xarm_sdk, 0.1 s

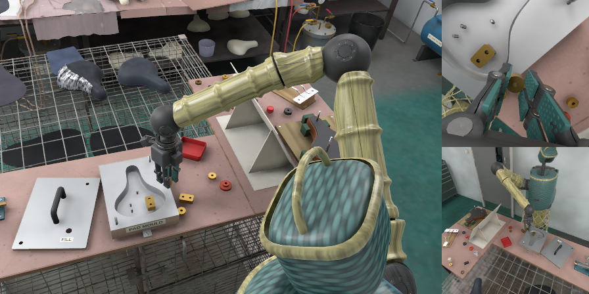R 670 11 973, 1 0 -100, 36 -93 0, 22. Base. Camera -99 324 1906, 61 -39 -69, -48 -87 7
arm.set_servo_cartesian([670.4, 11.1, 972.9, 179.8, -0.6, 21.2])
arm.set_gripper_position(169)
base.move(0.0, 0.0, 0.0)

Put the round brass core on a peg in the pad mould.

arm.set_servo_cartesian([693.7, 55.9, 970.8, 180.0, -0.6, 26.9])
arm.set_gripper_position(96)
